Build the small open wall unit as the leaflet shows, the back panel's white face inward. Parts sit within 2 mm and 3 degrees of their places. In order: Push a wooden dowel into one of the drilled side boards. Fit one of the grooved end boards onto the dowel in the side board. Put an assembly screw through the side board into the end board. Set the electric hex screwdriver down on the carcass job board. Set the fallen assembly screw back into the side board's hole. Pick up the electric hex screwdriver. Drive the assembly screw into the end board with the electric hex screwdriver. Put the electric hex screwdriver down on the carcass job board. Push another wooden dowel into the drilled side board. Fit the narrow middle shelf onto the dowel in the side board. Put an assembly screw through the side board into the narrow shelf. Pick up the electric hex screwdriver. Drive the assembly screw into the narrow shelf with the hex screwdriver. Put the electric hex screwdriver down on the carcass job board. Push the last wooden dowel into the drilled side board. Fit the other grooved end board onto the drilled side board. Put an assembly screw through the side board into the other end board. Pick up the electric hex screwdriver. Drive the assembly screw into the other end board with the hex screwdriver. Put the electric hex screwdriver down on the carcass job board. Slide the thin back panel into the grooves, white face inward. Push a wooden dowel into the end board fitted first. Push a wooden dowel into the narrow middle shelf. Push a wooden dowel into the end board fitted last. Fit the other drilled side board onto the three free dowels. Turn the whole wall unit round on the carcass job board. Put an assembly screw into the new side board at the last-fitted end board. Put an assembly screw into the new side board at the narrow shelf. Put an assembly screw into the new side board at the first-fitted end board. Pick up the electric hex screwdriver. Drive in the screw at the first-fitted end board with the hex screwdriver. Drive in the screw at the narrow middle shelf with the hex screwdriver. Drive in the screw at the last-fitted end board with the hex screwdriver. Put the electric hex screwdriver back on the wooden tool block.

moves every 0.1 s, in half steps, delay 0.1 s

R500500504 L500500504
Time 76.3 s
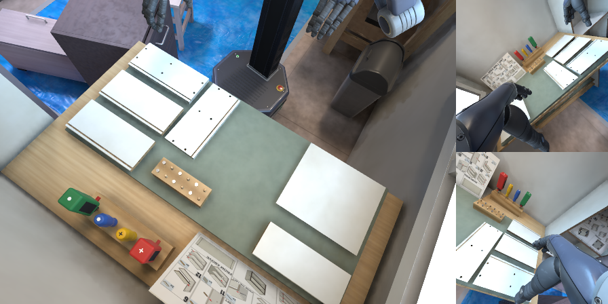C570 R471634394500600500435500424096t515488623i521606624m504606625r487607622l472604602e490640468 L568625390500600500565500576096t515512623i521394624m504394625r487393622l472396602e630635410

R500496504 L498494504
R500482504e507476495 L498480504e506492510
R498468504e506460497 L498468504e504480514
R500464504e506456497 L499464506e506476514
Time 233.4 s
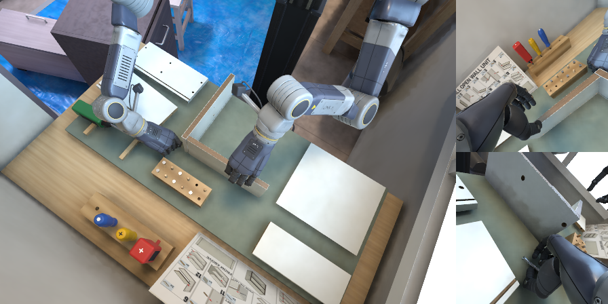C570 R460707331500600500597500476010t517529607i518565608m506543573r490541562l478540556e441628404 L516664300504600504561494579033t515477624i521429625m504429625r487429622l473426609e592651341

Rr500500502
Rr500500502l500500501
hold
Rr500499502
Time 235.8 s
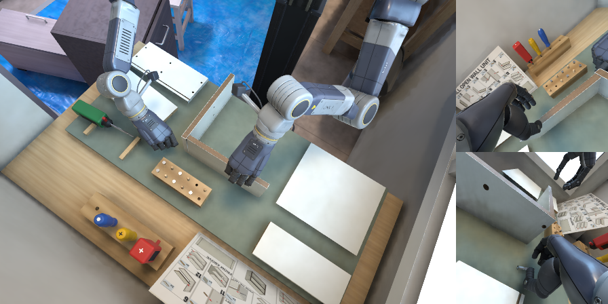C570 R461699332506600497572493431010t517529607i518565608m506543574r491540566l479539559e436626425 L516664300504600504561494579033t515477624i521429625m504429625r487429622l473426609e592651341

R498498508500538496500
R499498506498536495500
R499498506498536495500e492480511
R501498507498538495500
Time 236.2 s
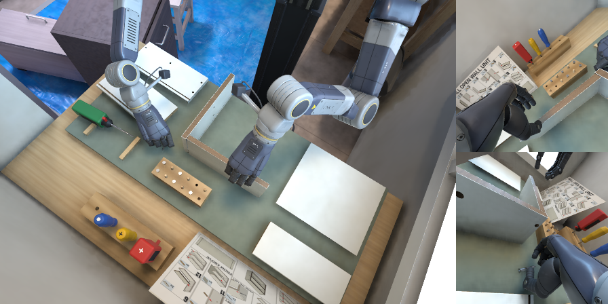C570 R461699333509599494548490413010t517529607i518565608m506543574r491540566l479539559e435624432 L516664300504600504561494579033t515477624i521429625m504429625r487429622l473426609e592651341

R498498508498538495500
R496500507500536496500
R495500506500534496500
R498498508498532495500e492478489
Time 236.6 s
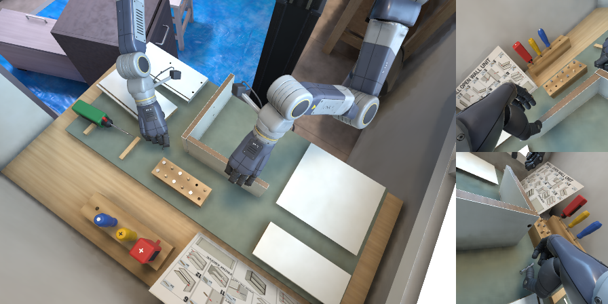C570 R461698334510599491522489403010t517529607i518565608m506543574r491540566l479539559e432616433 L516664301504600504561494579033t515477624i521429625m504429625r487429622l473426609e592651341

R501498507498532495500e515540519
R497498505498534495500e536586539
R493498505500536496500
R493500505500538496500
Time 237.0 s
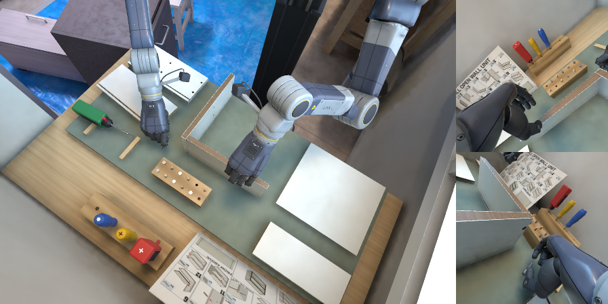C570 R462697334511599487496488401010t517529607i518565608m506543574r490540566l479539559e438628442 L516664301504600504561494579033t515477624i521429625m504429625r487429622l473426609e592651341

R495502504498540495500
R498504504498538495500
R498504504499538497500
R495506504499538497500
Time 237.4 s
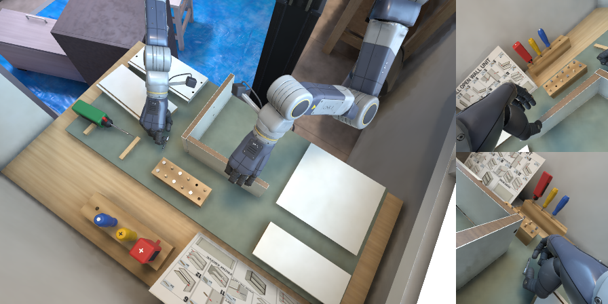C570 R461697335511598483467488406010t517529607i518565608m506543574r490540566l479539559e452646447 L516664300504600504561494579033t515477624i521429625m504429625r487429622l473426609e592651341

R498506504500538496500
R498506504500538496500
R498506504497538496500
R500506504498536495500
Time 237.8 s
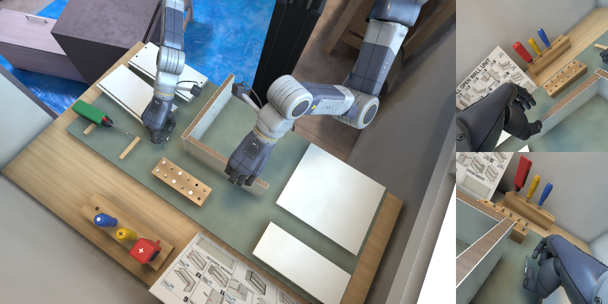C570 R461698335509598480443489418010t517529607i518565608m506543574r491540566l479539559e462655447 L516664301504600504561494579033t515477624i521429625m504429625r487429622l473426609e592651341

R500506504500536496500
R500506504500538496500e553530464
R500508504500538496500
R500508504500538496500
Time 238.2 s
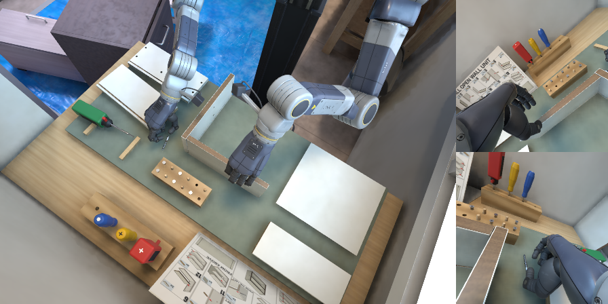C570 R461698335507597477422491438010t517529607i518565608m506543574r491540566l479539559e475663443 L516663300504600504561494579033t515477624i521429625m504429625r487429622l473426609e592651341

R501506507500538496500
R501506507500536496500
R500506504497536496500
R500508504497538496500
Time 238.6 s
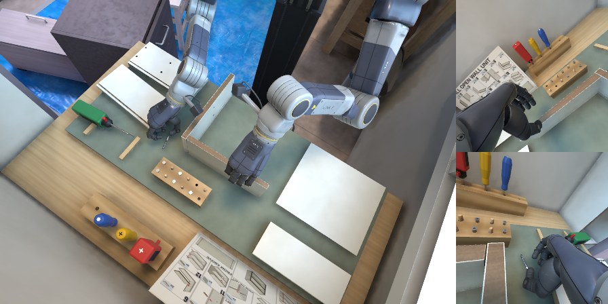C570 R461699335503597475406495467010t517529607i518565608m506543574r490540566l479539559e486667435 L516664300504600504561494579033t515477624i521429625m504429625r487429622l473426609e592651341

R500506504498538495500
R500506504500536496500
R500506504500534496500
R500504504500530496500
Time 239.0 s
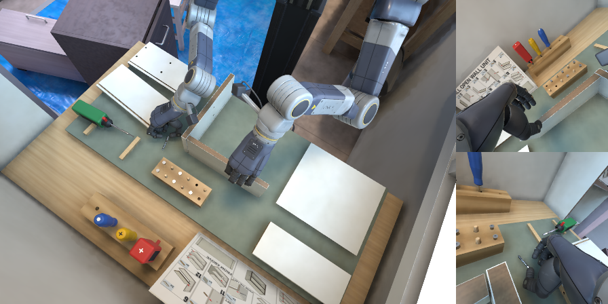C570 R461700335499597474400498495010t517529607i518565608m506543574r491540566l479539559e483667428 L516664300504600504561494579033t515477624i521429625m504429625r487429622l473426609e592651341

R498502504499522497500
R498502504498512499500
hold
hold
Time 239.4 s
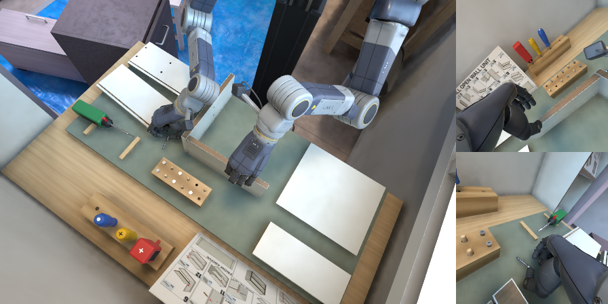C570 R461701334497596474400499509010t517529607i518565608m506543574r491540566l479539559e481666424 L516664300504600504561494579033t515477624i521429625m504429625r487429622l473426609e592651341

hold
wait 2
R499504506501500498500
hold
R497502505
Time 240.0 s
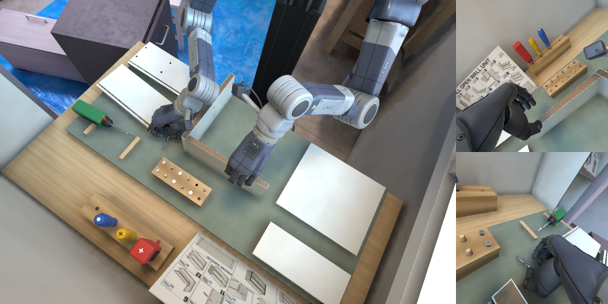C570 R461701335498597474400500509010t517529607i518565608m506543574r491540566l479539559e481666424 L516664300504600504561494579033t515477624i521429625m504429625r487429622l473426609e592651341

R497502505e486494488
hold
hold
R497514505
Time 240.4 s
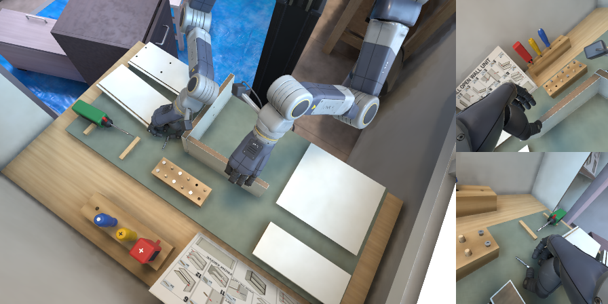C570 R461701335498597474400500509010t517529607i518565608m506543574r491540566l479539559e480666424 L516664300504600504561494579033t515477624i521429625m504429625r487429622l473426609e592651341

R496524507
R498528508
R497528505
R496526507
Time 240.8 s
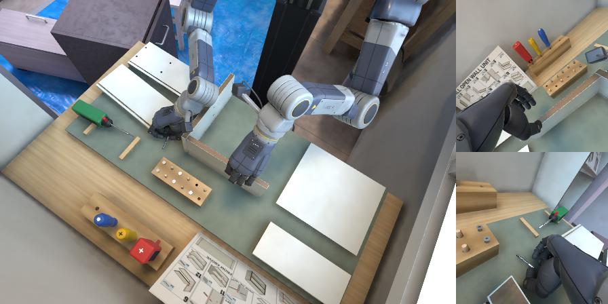C570 R461706335498597474400500509010t517529607i518565608m506543574r490540566l479539559e482666425 L516664300503600504561494579033t515477624i521429625m504429625r487429622l473426609e592651341

R496516507
R497508505
hold
Rt500499500
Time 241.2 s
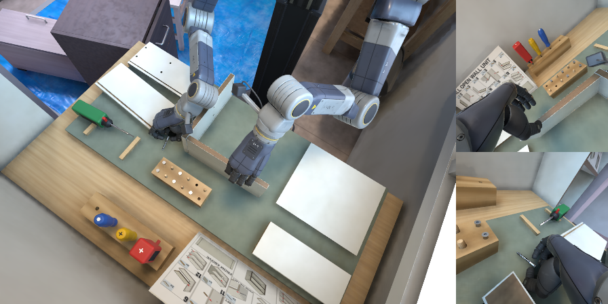C570 R461707335497597474400500509010t518529606i518565608m506543574r490540566l479539559e482667426 L516664301503600504561494579033t515477624i521429625m504429625r487429622l473426609e592651341

hold
hold
Rl500500501
Rt500504500i500495500
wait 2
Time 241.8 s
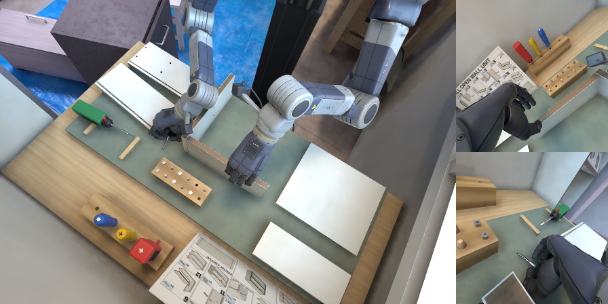C570 R461707335497597474400500510007t518531606i518562608m506543574r490540566l479539560e482667426 L516664301503600504561494579033t515477624i521429625m504429625r487429622l473426609e592651341

Rt500503500i501495500
hold
Rt500502500i501495500
Rt499503500i500495500
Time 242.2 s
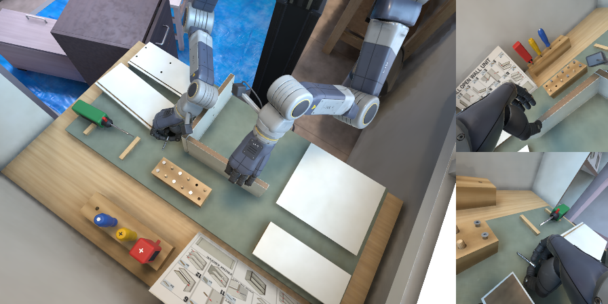C570 R461708335497597474400500510002t518533606i519557608m506543574r490540566l479539560e482667426 L516664301503600504561494579033t515477624i521429625m504429625r487429622l473426609e592651341

Ri500495500
Rt499503500i500495500
Rt500499500i500499500
Rt501502499i501498498m500501499r500501498l500500498
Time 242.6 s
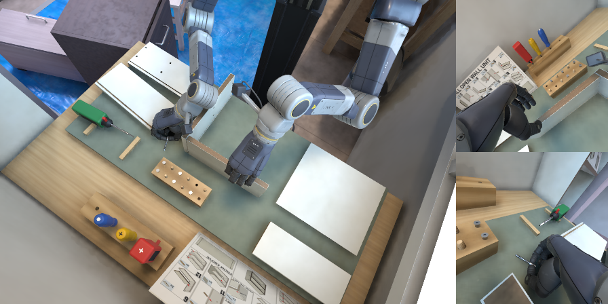C570 R460707335497597474400500510000t517535606i519553608m506543574r490540566l479539560e482667426 L516664301503600504561494579033t515477624i521429625m504429625r487429622l473426609e592651341

Rt501503498i501497497m500500497r500500497
Rm500500497l501500497
Rt500504499i500496499m500500497r500500497
Rt500502500i500498500m500500497r500500497l501500497
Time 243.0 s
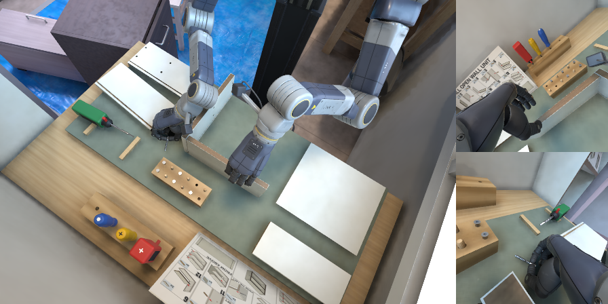C570 R461708335498597474400500510000t518536605i519553607m507543570r491540563l479539557e483667426 L516664301504600504561494579033t515477624i521429625m504429625r487429622l473426609e592651341

Rm500500497r500500497
Rm500500497l500500498
R500502504t500503499i500498499m500500497r499501498l500501498
R500498504t500504499i500497499r499501498
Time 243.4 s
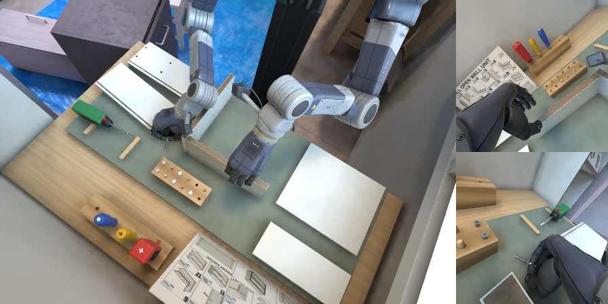C570 R461708335498597474400500510000t518536606i519553607m507544566r491540560l479539554e483667426 L516664301504600504561494579033t515477624i521429625m504429625r487429622l473426609e592651341

R498494504t500503499m500501498l500501498
R498488504t500501499i500499499m500501499r500501499l500501499
R500484504m500500501l500501500
R500482504m500500502r500501501l500500501
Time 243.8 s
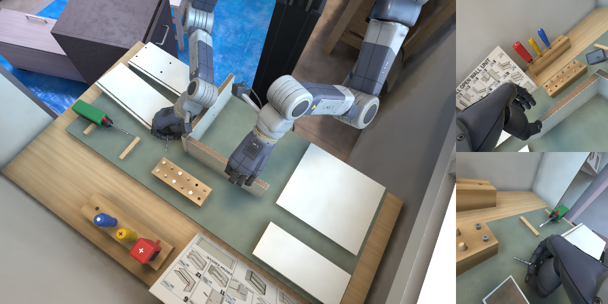C570 R461705335498597474400500509000t517536606i519553608m507544565r490541558l479541553e482666426 L516664300504600504561494579033t515477624i521429625m504429625r487429622l473426609e592651341

R498482504498492504500t501502500i501498500m500500502
R498484504495482509500e499502511
R500484504493474512500i500498499m500500501r500500501l500500501 L495500504
R499482506493470514500t501503499i500497498 L489500508499498502500
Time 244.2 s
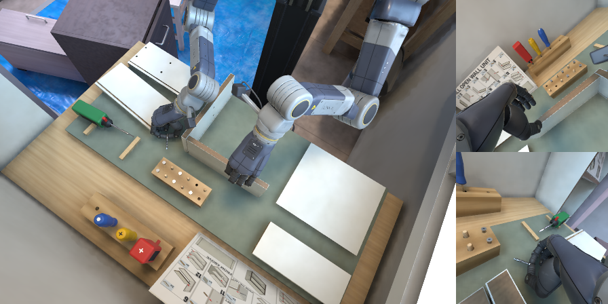C570 R461700335495596471400494497000t518536606i520552608m507544567r490542560l478541554e485668430 L516664301504600504561494579033t515477624i521429625m504429625r487429622l473426609e592651341

R501484507493470514500t500503499e549508535 L472502515497496501500
R502482505492470516500e519500533 L451504524496492503500
R499480502492470516500e468490531 L439504526494490503500
R495482502492470516500 L443504527494492503500
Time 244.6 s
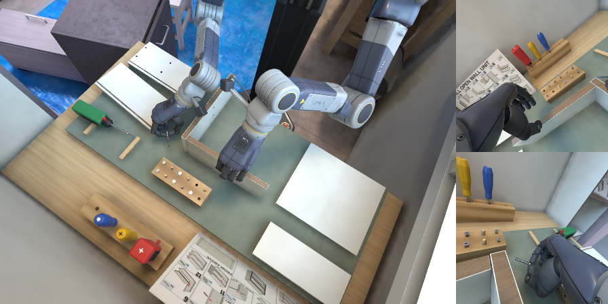C570 R461696334492593465404484478000t518536606i519552608m507544567r490542560l478541554e491668437 L509664304501600502558497581033t515477624i521429625m504429625r487429622l473426609e589650341

R500482500490468515500 L455504521496494503500
R504482502490466515500 L477502510
R504480502492466516500
R502480501492468516500
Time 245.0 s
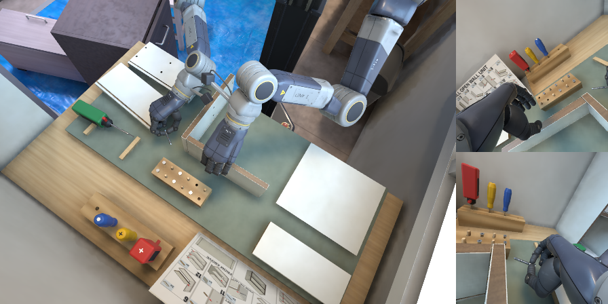C570 R461691333491589456417469454000t518536606i519552608m507544567r490542560l478541554e472660448 L501664306500600500555500584033t515477624i521429625m504429625r487429622l473426609e582649341

R502484501493468514500
R505488503491466513500
R509490505490466515500
R511492506492466516500
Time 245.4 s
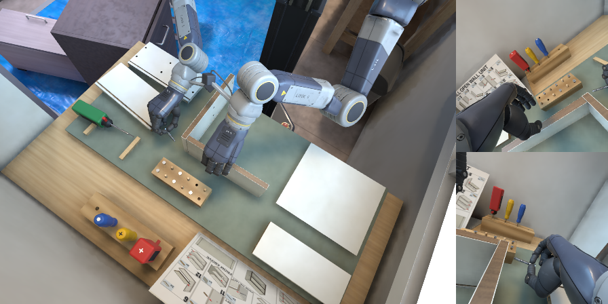C570 R463687333493585448436456437000t518536606i519552608m507544567r490542560l478541554e463652454 L501664306500600500555500583033t515477624i521429625m504429625r487429622l473426609e582649341

R509494505492468516500
R507498504492474511500
R504500505496482507500
R503500504498492504500
